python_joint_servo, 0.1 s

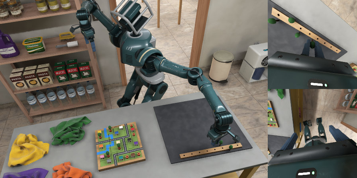R joints 148 17 -106 86 -36 99 -115, 349 -42 405, 0 0 -100, 0 -100 0, 110. L joints 73 113 -89 44 -75 85 18, 39 810 100, 0 0 -100, 100 -4 0, 17. Torso joints 364. Base. Camera 654 1128 1090, -33 -65 -69, -86 51 -8
right.servo_j([2.589, 0.302, -1.858, 1.503, -0.621, 1.719, -2.013])
right.gripper.move(0.110)
left.servo_j([1.277, 1.971, -1.545, 0.768, -1.315, 1.482, 0.320])
left.gripper.move(0.017)
torso.move(0.364)
base.move(0.000, 0.000, 0.000)

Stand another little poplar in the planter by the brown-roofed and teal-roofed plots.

right.servo_j([2.588, 0.301, -1.858, 1.502, -0.620, 1.720, -2.013])
left.servo_j([1.193, 2.000, -1.416, 0.943, -1.340, 1.513, 0.559])
left.gripper.move(0.000)
